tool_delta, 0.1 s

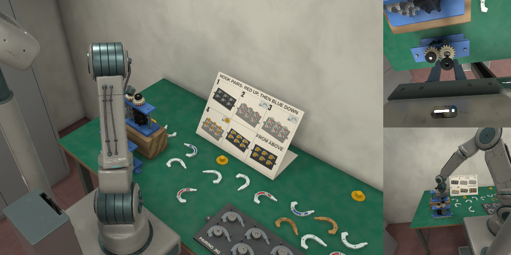R -300 956 1094, -1 100 1, 71 1 -70, 29. Base. Camera 1971, -1 66 75, 100 1 0

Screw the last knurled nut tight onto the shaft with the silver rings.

R508502508499499500471 B500500500
